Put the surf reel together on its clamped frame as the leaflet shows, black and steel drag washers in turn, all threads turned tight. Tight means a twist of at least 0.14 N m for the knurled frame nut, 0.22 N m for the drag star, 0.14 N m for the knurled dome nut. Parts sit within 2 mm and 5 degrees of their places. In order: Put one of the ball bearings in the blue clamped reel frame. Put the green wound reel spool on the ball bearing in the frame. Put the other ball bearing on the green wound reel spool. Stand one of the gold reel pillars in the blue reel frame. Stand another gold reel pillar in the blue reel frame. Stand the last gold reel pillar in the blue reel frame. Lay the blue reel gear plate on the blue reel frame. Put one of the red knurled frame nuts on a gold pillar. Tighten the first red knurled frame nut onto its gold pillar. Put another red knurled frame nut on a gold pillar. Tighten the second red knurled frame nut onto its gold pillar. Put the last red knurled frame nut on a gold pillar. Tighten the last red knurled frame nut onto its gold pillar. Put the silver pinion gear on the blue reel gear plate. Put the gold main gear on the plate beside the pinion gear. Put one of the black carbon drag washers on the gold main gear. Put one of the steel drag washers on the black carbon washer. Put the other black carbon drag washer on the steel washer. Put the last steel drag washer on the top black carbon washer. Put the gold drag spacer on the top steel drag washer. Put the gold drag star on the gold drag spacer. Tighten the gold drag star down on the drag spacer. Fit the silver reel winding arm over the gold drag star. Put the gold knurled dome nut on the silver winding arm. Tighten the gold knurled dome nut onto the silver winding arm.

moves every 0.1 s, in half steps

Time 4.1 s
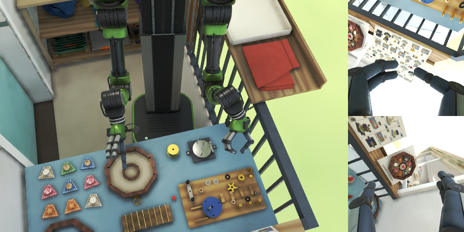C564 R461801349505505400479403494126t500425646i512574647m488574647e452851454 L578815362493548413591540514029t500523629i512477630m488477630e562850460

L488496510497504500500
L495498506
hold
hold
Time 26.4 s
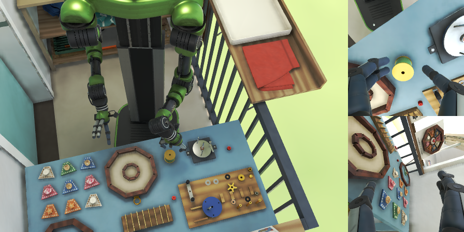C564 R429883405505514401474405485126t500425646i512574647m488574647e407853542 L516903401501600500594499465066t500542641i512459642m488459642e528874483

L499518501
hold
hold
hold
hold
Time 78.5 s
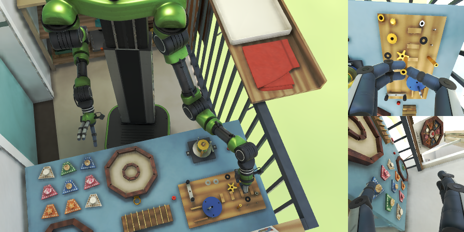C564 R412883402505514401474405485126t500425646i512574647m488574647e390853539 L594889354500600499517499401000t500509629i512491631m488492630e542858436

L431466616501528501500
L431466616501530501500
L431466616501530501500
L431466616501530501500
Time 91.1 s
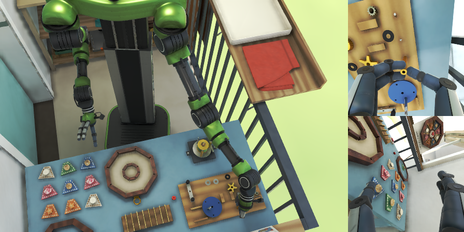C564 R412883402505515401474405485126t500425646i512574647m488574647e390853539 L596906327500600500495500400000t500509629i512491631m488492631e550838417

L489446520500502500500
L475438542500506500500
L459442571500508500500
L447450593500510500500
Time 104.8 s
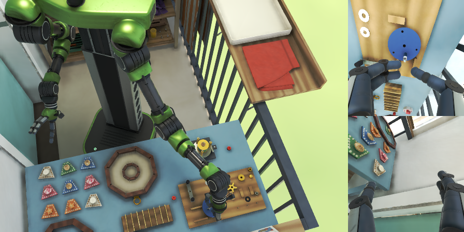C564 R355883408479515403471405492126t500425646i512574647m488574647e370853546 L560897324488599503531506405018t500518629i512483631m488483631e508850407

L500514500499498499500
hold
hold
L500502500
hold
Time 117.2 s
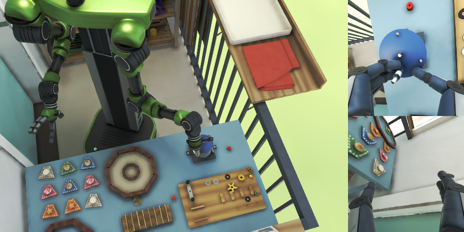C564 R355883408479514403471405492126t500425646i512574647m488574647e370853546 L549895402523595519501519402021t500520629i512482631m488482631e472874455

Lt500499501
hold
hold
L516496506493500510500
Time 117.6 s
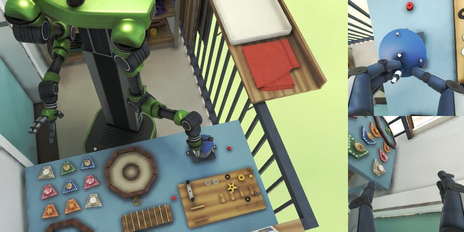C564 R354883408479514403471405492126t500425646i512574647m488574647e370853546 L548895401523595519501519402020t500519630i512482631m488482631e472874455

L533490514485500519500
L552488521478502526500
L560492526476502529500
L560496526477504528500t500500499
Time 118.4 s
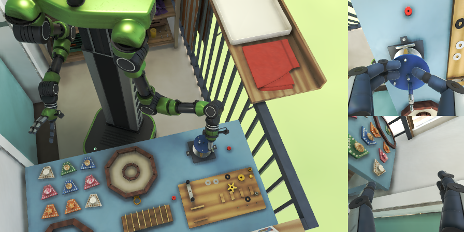C564 R355883408479514403471405492126t500425646i512574647m488574647e370853546 L561894407500600501497501400021t500519629i512482631m488482631e487872450

hold
hold
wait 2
L500506500
L499510499
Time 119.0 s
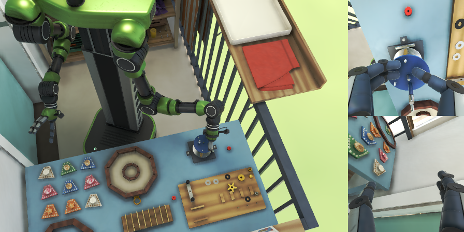C564 R355883408479514403471405492126t500425646i512574647m488574647e370853546 L561894407500600500497500400021t500519629i512482631m488482631e487872450

L497514500500502500500
L497516500
L499518501
L500512500
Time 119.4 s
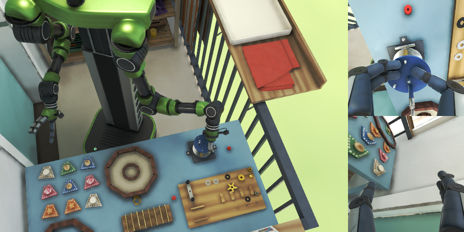C564 R355883408479514403471405492126t500425646i512574647m488574647e370853546 L561896407500600500496500400021t500519629i512482631m488482631e486872450

L500502500
L500494500
L500490500
hold
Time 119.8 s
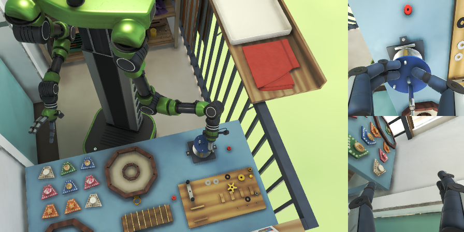C564 R355883408479514403471405492126t500425646i512574647m488574647e370853546 L561896407500600500496500400021t500519629i512482631m488482631e487872450

hold
hold
hold
L513484501500504500500t500502500i500498500m500498500
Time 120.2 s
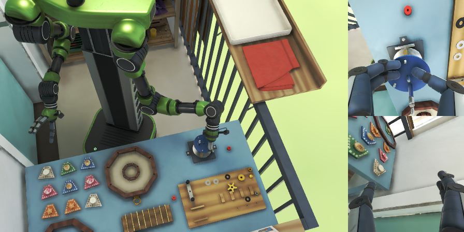C564 R355883408479514403471405492126t500425646i512574647m488574647e370853546 L561895407500600500496500400021t500519629i512482631m488482631e487872450

L530474500500508500500
L566486499500518500500
L599512499500528500500
L623536499500534500500
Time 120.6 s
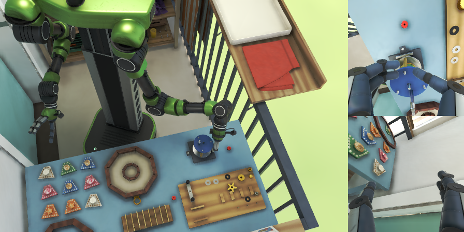C564 R355883408479514403471405492126t500425646i512574647m488574647e370853546 L572894406500600500486500401024t500521629i512480631m488480631e496870448

L629554499499536499500
L612574500499536499500
L588588499499532499500
L554584501
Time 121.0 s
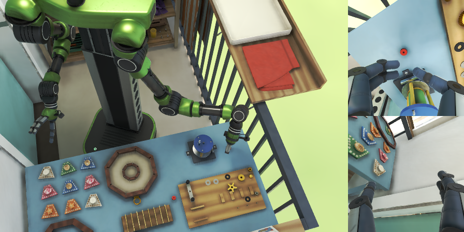C564 R355883408479514403471405492126t500425646i512574647m488574647e370853546 L589905406499600500468500405024t500521629i512480631m488480631e512863445

L527572500500512497500
L510548501
L501530501
L499516501
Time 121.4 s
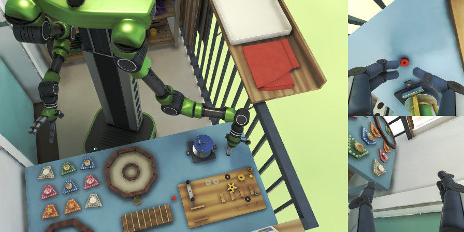C564 R355883408479514403471405492126t500425646i512574647m488574647e370853546 L591913406500600500464500407024t500521629i512480631m488480631e515862445

hold
hold
hold
hold
L500520500
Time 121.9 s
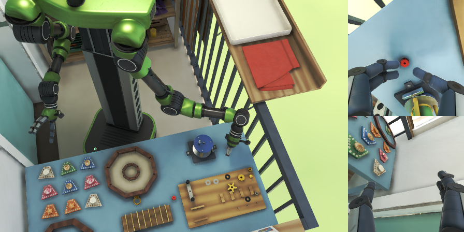C564 R355883408479514403471405492126t500425646i512574647m488574647e370853546 L591913406500600500464500407024t500521629i512480631m488480631e514862445

L500536500
L500546500
L499544501
L499532501
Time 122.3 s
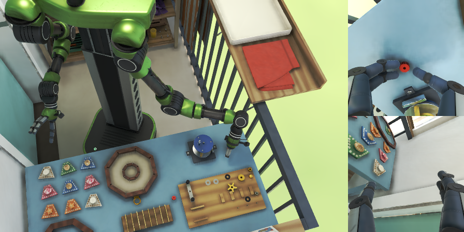C564 R355883408479514403471405492126t500425646i512574647m488574647e370853546 L592919406500600500464500407024t500521629i512480631m488480631e514862445

hold
hold
hold
hold
Lt500496500i500504500m500504500
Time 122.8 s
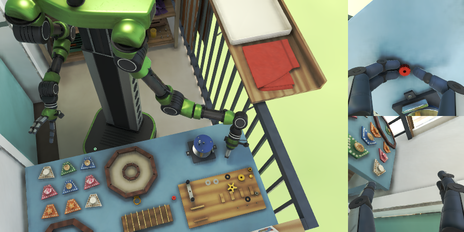C564 R355883408479514403471405492126t500425646i512574647m488574647e370853546 L592921407500600500464500407024t500521629i512480631m488480631e514862445

Lt500495500i500505500m500505500
Li500505500m500505500
Lt500495500i500505500m500505500
Lt500495500i500505500m500505500
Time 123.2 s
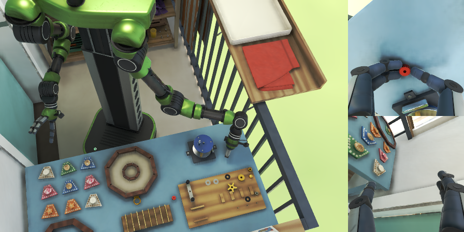C564 R355883408479514403471405492126t500425646i512574647m488574647e370853546 L592921406500600500464500407014t500516629i512485631m488485631e514862445

Li500505500m500505500
Lt500501500i500500499m500505500
Lt500499499i500501499m500501499
Lt500496498i500503498m500501498
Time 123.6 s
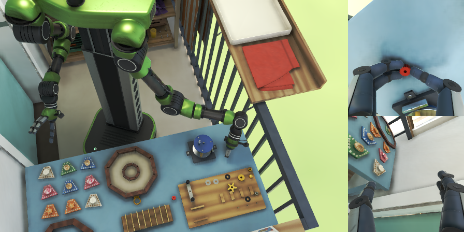C564 R355883408479514403471405492126t500425646i512574647m488574647e370853546 L591921407500600500464500407011t500515630i512487631m488488631e514862445

Lt500495497
Lt500496498m500501499
hold
Lt500498499
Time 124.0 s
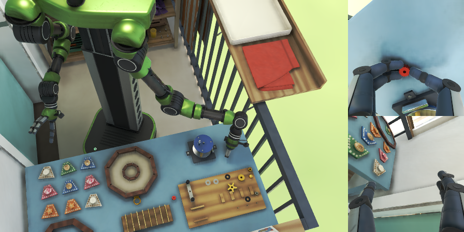C564 R355883408479514403471405492126t500425646i512574647m488574647e370853546 L591921406500600500464500407009t500514629i512487631m488487630e514862445

Lm500502499
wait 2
L499482499
L497460500501496501500t500497499
L492434500501484501500
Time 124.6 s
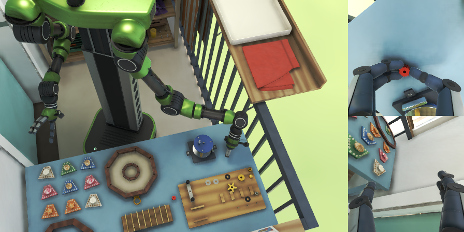C564 R355883408479514403471405492126t500425646i512574647m488574647e370853546 L591919406500600500465500406009t500514629i512487631m488487630e514862445

L482420499501466501500
L465414500503448500500m500503499
L448416501503432500500
L434422501503424500500
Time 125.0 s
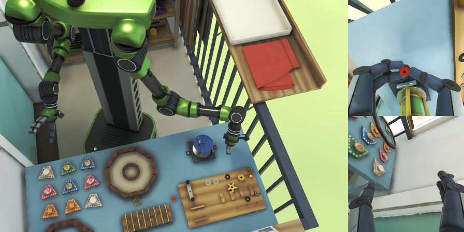C564 R355883408479514403471405492126t500425646i512574647m488574647e370853546 L587906407500600502488502401009t500514629i512487631m488488630e508865446

L425428499503420500500
L419432499503420500500
L419436499504420501500
L418442500503422503500
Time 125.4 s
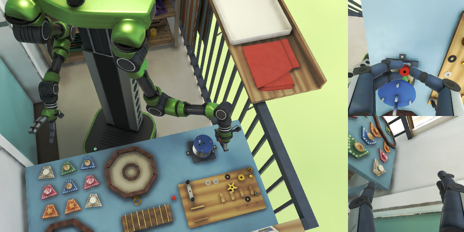C564 R355883408479514403471405492126t500425646i512574647m488574647e370853546 L575895407499600503531503405009t500514629i512487631m488488630e495870448

L424452500503428503500
L442480501501446501500
L465506500501466501500
L483520501m500502499
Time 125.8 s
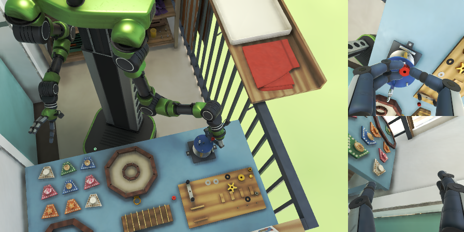C564 R354883408479514403471405492126t500425646i512574647m488574647e370853546 L565889407497600504560505420009t500514629i512487631m488488630e486872449

L494520500t500498499
hold
hold
hold
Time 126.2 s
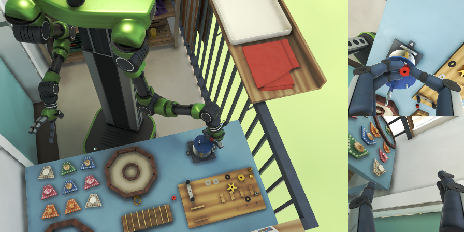C564 R355883408479514403471405492126t500425646i512574647m488574647e370853546 L565892407496600504562505422009t500514629i512487631m488488630e485873450

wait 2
L500504500499500499500
L499508501498500496500
L499512501
L500516503498500496500
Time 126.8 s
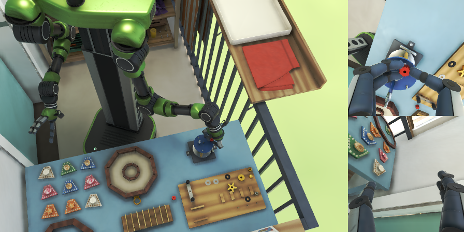C564 R355883408479514403471405492126t500425646i512574647m488574647e370853546 L565892407498600503562504421009t500514629i512487631m488488630e484873450

L500516503
L500518503
L500516500499500499500
L500514500
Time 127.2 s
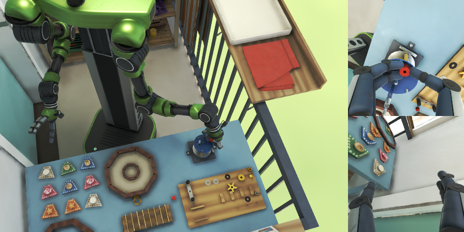C564 R355883408479514403471405492126t500425646i512574647m488574647e370853546 L565895407499600503562503421009t500514629i512487631m488488630e482873451

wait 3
Li500502499m500501499
Lt500499500i500501500m500501500
Lt500501500i500499500m500499500
Lt500502500i500498500m500498500
Lt500503500i500497500m500497500
